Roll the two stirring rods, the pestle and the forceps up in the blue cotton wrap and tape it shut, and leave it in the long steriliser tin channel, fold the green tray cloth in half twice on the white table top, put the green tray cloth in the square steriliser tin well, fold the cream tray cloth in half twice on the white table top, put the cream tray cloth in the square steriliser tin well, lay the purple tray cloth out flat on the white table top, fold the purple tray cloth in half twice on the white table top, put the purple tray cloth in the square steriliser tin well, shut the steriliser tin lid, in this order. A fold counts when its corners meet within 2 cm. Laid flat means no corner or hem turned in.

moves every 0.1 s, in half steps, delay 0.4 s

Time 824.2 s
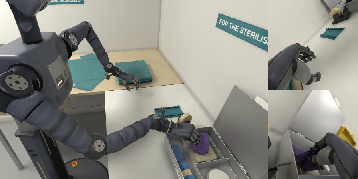C534 R570669398561578485576437483001t515537626i521553626m504554627r487547621l473549609e461632358 L494671512537593491410538520045t515483624i521423626m503423625r488423621l472420609e413580562

R501502494502492500500
R501502492500494500500
R501502494500494500500
R501502494500492500500
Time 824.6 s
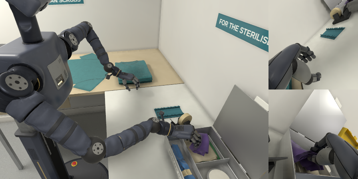C534 R571670397563577489576436487001t515537626i521553626m504554627r487547621l473549609e460632355 L494671512537593491410538520045t515483624i521423626m503423625r488423621l472420609e413580562

R501502494500492500500
R501502494500494498500
R501502494500494498500
R501504494500492500500
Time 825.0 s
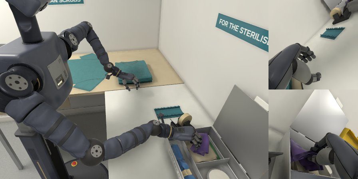C534 R571671395563577492577436490001t515537626i521553626m504554627r487547621l473549609e460632352 L494671512537593491410538520045t515483624i521423626m503423625r488423621l472420609e413580562

R502502496500492500500
R502502496500494500500
R501502494500494500500
R501502494500494500500
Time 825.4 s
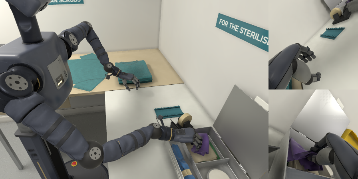C534 R571671394564577496577436495001t515537626i521553626m504554627r487547621l473549609e459632350 L494671512537593491410538520045t515483624i521423626m503423625r488423621l472420609e413580562

R501502494500494500500
R502502496500494500500
R502504496500492500500
R502504496500492500500
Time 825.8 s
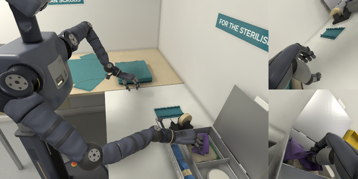C534 R572672393564577499577436499001t515537626i521553626m504554627r487547621l473549609e459631347 L494671512537593491410538520045t515483624i521423626m503423625r488423621l472420609e413580562

R501502494500494500500
R501502494500494500500e503492490
R501502494500494500500
R501502494500494500500
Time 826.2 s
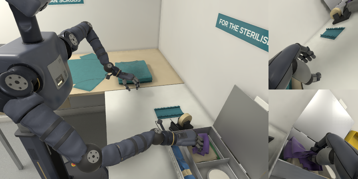C534 R572673392564577502577436503001t515537626i521553626m504554627r487547621l473549609e459631346 L494671512537593491410538520045t515483624i521423626m503423625r488423621l472420609e413580562

R502502496500494500500
R502502496500494500500
R502502496500492500500
R501502494500492500500
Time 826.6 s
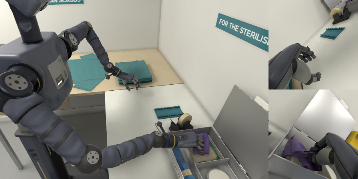C534 R572673391564577505577436506001t515537626i521553626m504554627r487547621l473549609e459630344 L494671512537593491410538520045t515483624i521423626m503423625r488423621l472420609e413580562

R501502494
R502500496500498500500
hold
hold
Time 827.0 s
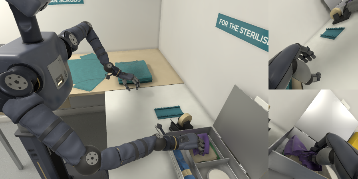C534 R573674390563577508576436511001t515537626i521553626m504553627r487547621l473549609e459629342 L494671512537593491410538520045t515483624i521423626m503423625r488423621l472420609e413580562

hold
Rt501514496i499493498m500495497r500501501l500501500
Rt500505498i500501499m500502498r500508501l499507501
Rt500495498i500510500m500509499r500515501l499513500
Rt500492498i500512500m501511499r500512500l500515500
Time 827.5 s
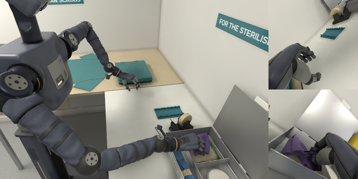C534 R573674390563577509576436512001t515537626i521553626m504553627r487547621l473549609e459629342 L494671512537593491410538520045t515483624i521423626m503423625r488423621l472420609e413580562

Rt500491498i500514499r501508499
Rt500494500i500506499r500506499l501506500
Rt500498500i500501499m500501500r500504500
hold
hold
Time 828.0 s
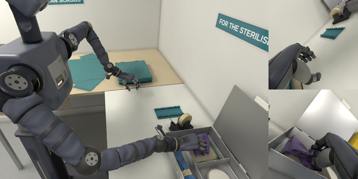C534 R573674390563577509576436512014t515533624i521562626m504562626r487560622l472563610e459629342 L494671512537593491410538520045t515483624i521423626m503423625r488423621l472420609e413580562

Ri500499500
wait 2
R498500500500500502500
R494500499500500504500
R494498497500500504500
R494500497498500504500
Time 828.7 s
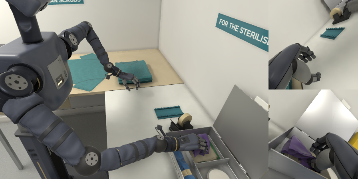C534 R573674390563577509576436512021t515529624i521564625m504565625r487565622l473566610e459629342 L494671512537593491410538520045t515483624i521423626m503423625r488423621l472420609e413580562

R492500499499500506500
R492500499499500506500
R494498497498500504500
R496498498500500504500
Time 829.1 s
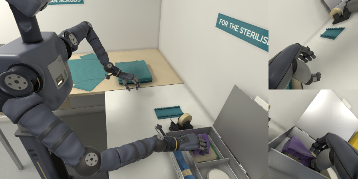C534 R572674390562578510577438512020t515529624i521564625m504565625r487565622l473566610e459628340 L494671512537593491410538520045t515483624i521423626m503423625r488423621l472420609e413580562

R496498498499500506500
R496496498499500506500
R498494498499500506500
R498496500499500506500
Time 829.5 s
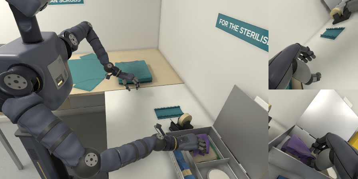C534 R570674389559581509580441512020t515529624i521564625m504565625r487565622l473566610e459626338 L494671512537593491410538520045t515483624i521423626m503423625r488423621l472420609e413580562

R496496500499502506500
R496496498499502506500
R498496498501500508500
R498496498499500508500
